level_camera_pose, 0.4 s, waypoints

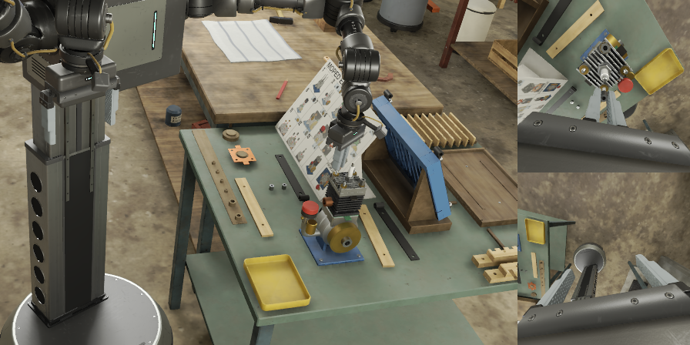R -208 696 1076, 0 100 0, -71 0 -70, 110. L 364 1022 1557, 0 100 0, -63 0 -78, 12. Base. Camera 2086, 9 57 82, 99 -15 0
R448674519500600500429500430110 L591756639500600500437500422012 B500500500

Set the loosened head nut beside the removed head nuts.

L586745650500600500411500454000
